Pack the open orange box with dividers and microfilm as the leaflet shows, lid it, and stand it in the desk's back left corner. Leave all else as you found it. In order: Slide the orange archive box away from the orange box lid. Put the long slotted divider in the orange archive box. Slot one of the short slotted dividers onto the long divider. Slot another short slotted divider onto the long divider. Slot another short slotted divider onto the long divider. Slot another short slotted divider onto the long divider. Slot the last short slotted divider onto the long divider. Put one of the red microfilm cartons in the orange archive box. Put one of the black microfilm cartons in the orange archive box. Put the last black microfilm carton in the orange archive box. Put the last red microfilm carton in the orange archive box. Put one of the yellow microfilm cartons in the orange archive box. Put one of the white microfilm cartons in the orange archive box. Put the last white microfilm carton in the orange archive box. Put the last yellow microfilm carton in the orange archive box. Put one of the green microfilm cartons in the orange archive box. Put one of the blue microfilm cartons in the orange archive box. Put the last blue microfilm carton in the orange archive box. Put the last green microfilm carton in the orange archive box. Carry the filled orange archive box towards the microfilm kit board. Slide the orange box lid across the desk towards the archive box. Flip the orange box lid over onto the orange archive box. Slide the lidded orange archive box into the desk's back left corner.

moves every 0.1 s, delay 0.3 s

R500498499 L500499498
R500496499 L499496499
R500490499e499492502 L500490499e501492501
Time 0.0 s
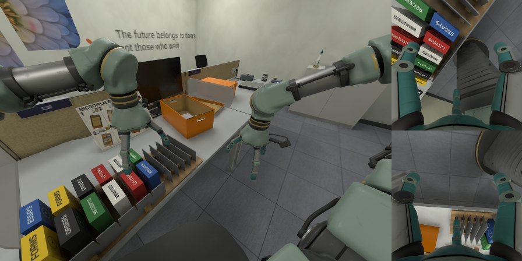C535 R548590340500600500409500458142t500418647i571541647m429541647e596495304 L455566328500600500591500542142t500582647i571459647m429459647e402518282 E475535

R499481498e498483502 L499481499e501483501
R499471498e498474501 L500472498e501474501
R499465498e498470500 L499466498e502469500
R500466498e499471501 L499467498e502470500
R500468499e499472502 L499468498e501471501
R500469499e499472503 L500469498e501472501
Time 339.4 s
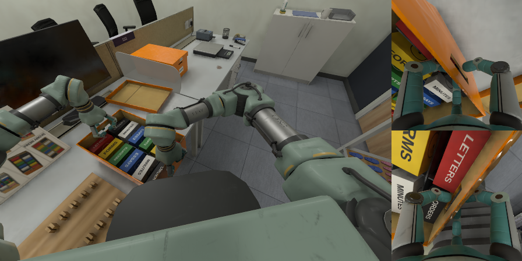C553 R474623308500600500589501455022t500481633i516509633m484509632e538564336 L388624351500600500410500545022t500520632i516491632m484491633e371562282 E490552

Rt500504500i496497500m504497500 Lt500496500i496502500m505502500
Rt500504500i496498500m504497500 Lt500496500i496503500m505502500
Rt500504500i495498500m504497500 Lt500496500i496503500m505503500
Rt500505500i495498500m504498500 Lt500495500i496503500m505503500
Rt500505500i495497500m504498500 Lt500495500i496502500m504503500
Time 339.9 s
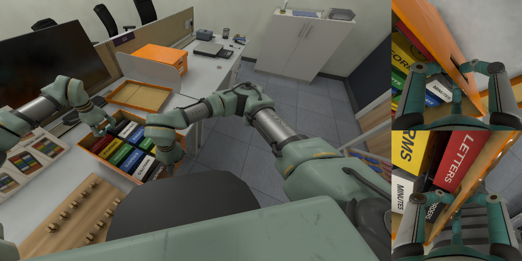C553 R474623308500600500589501455009t500487633i511506633m489506633e538564336 L388624351500600500410500545009t500514633i510494632m490494633e371562282 E490552

Rt500505500m504498500 Lt500495500i496502500
Rt500502499i497498498m503498498 Lt500495500
Rt500508494i488493490m512494491 Lt500495496i493504494m508505493
Rt500515488i480488481m520489481 Lt500489491i484509486m517510485
Rt500519484i475486473m525487474 Lt500483485i477513476m524514475
Lt500481484i476514474m524514473
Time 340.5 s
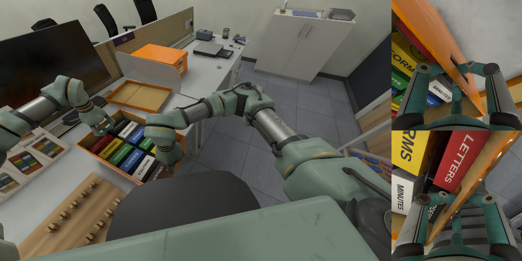C553 R474623308500600500589501455000t500492633i506504634m493504634e538564336 L388624351500600500410500545000t500508634i507496634m494496635e371562282 E490552

Rm523487475
Ri477486475 Lt500482485i476513475
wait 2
R501493499 L501493499
R501488499 L501487498
R501483499 L501482498
R501479499 L502479498
R502471499 L502471499m524514474
R502465498 L502463499
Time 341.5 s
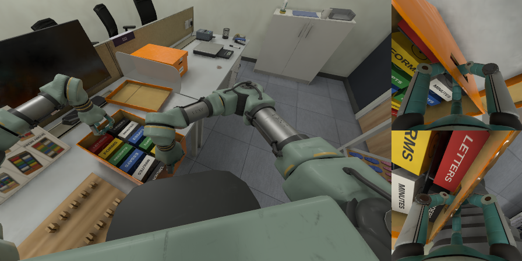C553 R474622308500600500589500455000t500494632i505503633m494503633e538564336 L388622350500600500411500545000t500506632i506497633m495497633e371562282 E490552

R502461498 L502455499
R502459498 L502454499
R501457498 L501456499
R502460498 L501462499
R502470498 L501471499
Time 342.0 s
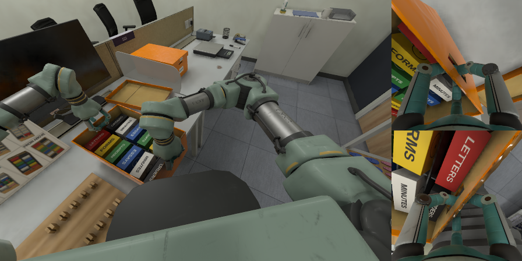C553 R474613308500600500589500455000t500494632i505503633m495503633e538557337 L389612350500600500411500545000t500506633i506497633m495497633e370557281 E490552

R502481498
hold
hold
hold
hold
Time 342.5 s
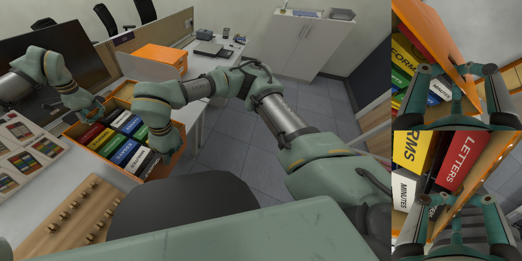C553 R474602308500600500589500455000t500494632i505503633m495503633e537549337 L389602350500600500411500545000t500506633i506497633m495497633e370550282 E490552

hold
B499501500
B495504500
B489508500
B483512500
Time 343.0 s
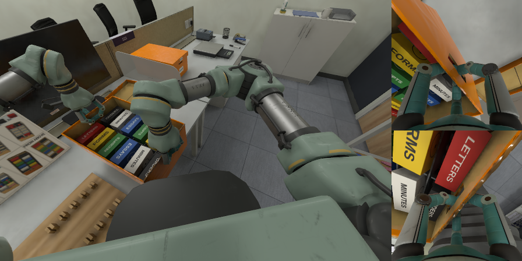C553 R474602308500600500589500455000t500494632i505503633m495503633e537548337 L389602350500600500411500545000t500506633i506497633m495497633e370549282 E490552

B477516500
B471521500
B466525500
B461528500
Li476514474 B457531500
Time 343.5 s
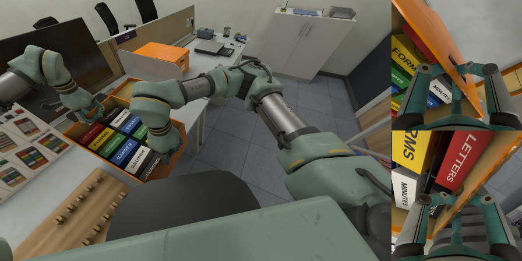C553 R474602307500600500589500455000t500494632i505503633m495503633e537548338 L388602349500600500411500545000t500506633i506497633m495497633e370549282 E490552

B453535500
B449538500
B445540500
B442542500
B440543500
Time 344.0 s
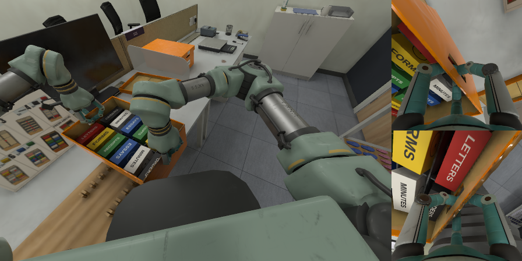C553 R474602307500600500589500455000t500494632i505503633m495503633e538548339 L388602350500600500410500545000t500506633i506497633m495497633e371549284 E490552

B439545500
Lm524514473 B438545500
B437546500
B437546500
B438546500
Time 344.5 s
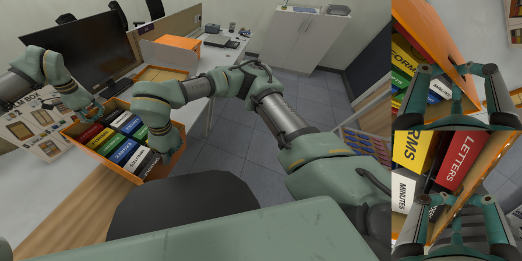C553 R474602308500600500589500455000t500494632i505503633m495503633e539548341 L389602350500600500410500545000t500506633i506497633m495497633e371549285 E490552

B439544500
R502496499 B440543500
B443541500
B446539500
B450536500
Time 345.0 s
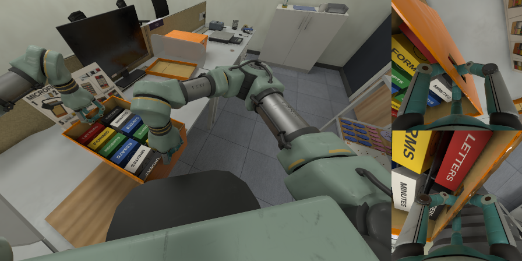C553 R474602308500600500589500455000t500494632i505503633m495503633e539548341 L389602350500600500410500545000t500506633i506497633m495497633e372549286 E490552

B454534500
B458531500
B463527500
B468523500
B474519500
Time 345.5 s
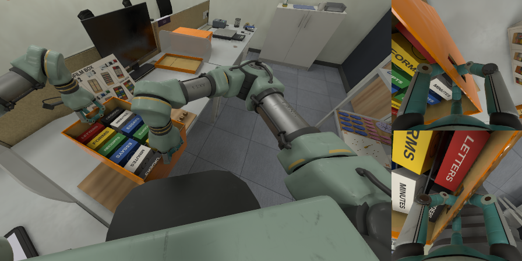C552 R474602308500600500589500455000t500494632i505503633m495503633e539549340 L389602351500600500411500545000t500506633i506497633m495497633e372550285 E490552

B479515500
B485511500
B491507500
hold
hold
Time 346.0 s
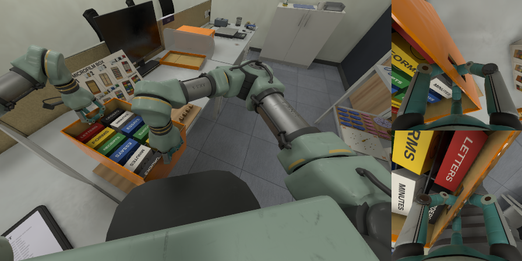C552 R474602308500600500589500455000t500494632i505503633m495503633e539549339 L389602351500600500411500545000t500506633i506497633m495497633e371550284 E490552

L502495499
hold
hold
R490495497 L490494497
R479495500 L479494499
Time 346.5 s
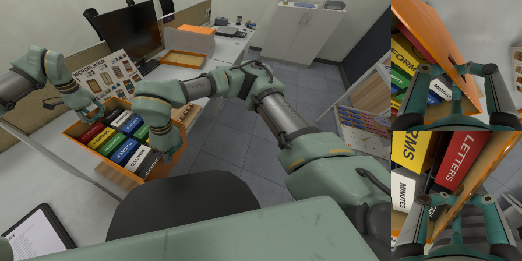C553 R474602308500600500589500455000t500494632i505503633m495503633e538548337 L389602350500600500411500545000t500506633i506497633m495497633e370549282 E490552

R468496504 L467495503
R461497508 L460497506
R458499512 L458498511
R458500515 L458499514
R459501518 L459499517
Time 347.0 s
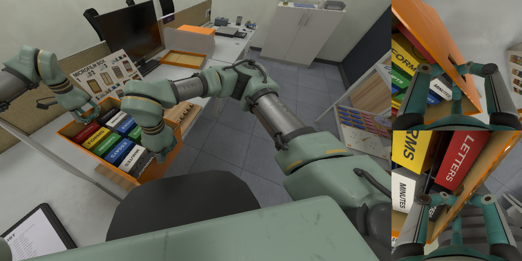C553 R467602309500600500589500455000t500494632i505503633m495503633e533548336 L382602351500600500410500545000t500506633i506497633m495497633e369549281 E490552

R461503519 L461502518
R468510516 L467509515
R476519511 L476518511
R486526506 L486525505
R494529502 L494527501
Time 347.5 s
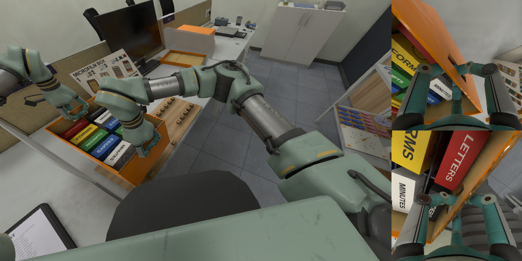C553 R451604315500600500589500455000t500494632i505503633m495503633e521547333 L366604357501600500411501545000t500506633i506497633m495497633e373548285 E490552

R499526500e497526497 L499524499
R502521499e500524498 L502520498
R503518498e499519498 L503516498
R503515498e499515498 L503514497
R502509498e498510498 L502508497
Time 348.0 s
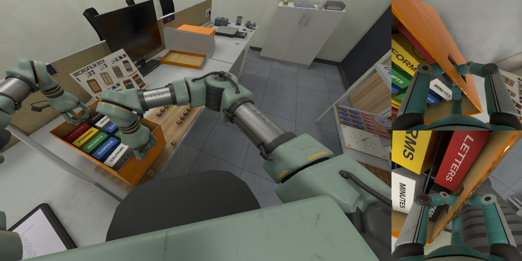C553 R446615318500600500589500455000t500494632i505503633m495503633e516553331 L361615360501600500410501545000t500506633i506497633m495497633e377553290 E490552

Re499504499
hold
hold
R501502499
hold
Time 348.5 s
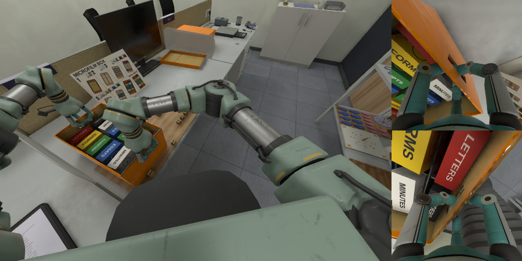C553 R446620318500600500589501455000t500494632i505503633m495503633e516559331 L361620360500600501411500545000t500506633i506497633m495497633e377556291 E490552

L502498498
L502501498i476513475m523514474
Rt500509491i485491484m515492484 Lt500491491i485508484m515509483
Rt500492498i504502496m497502496 Lt500507498i503498495m496498495
Rt500481502i518510500m483510500 Lt500519501i517490499m482490499
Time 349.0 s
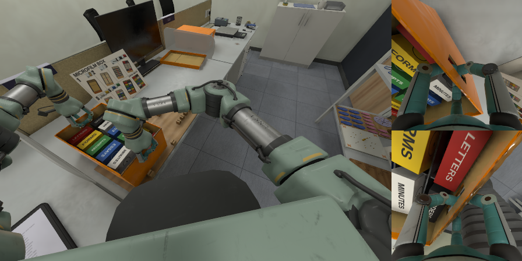C553 R446621318500600500589501455000t500494632i505503633m494503633e515559331 L360620360500600500410500545000t500506632i506497633m495497633e378556291 E490552

Rt500481502i519511501m482511501 Lt500519503i518489501m481489501
Rt500485502 Lt500516503
hold
Rt500497500
Rt500499500 Lt500501499
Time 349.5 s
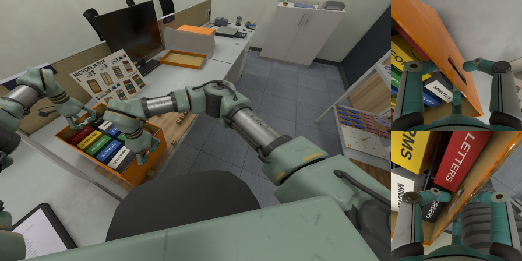C553 R446621318500600500589501455030t500476633i520511632m481511632e516559331 L360621360500600500410500545030t500523633i519489632m480489632e378557291 E490552

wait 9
L502498498
hold
hold
R501490499 L502488498
R501480499 L502476498
R501467499 L502462498
R502459499 L503453497
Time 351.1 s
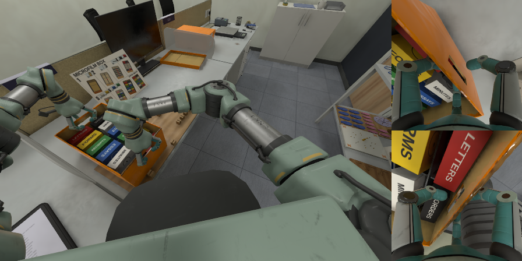C553 R446621318500600500589501455040t500472633i524514633m476514632e516559331 L360621360500600500410500545040t500528633i524486632m476486633e378557291 E490552

R503454501 L507449495
R505453505 L514448492
R510456517 L528451485
R516461529 L541455479
R520466537 L549460474
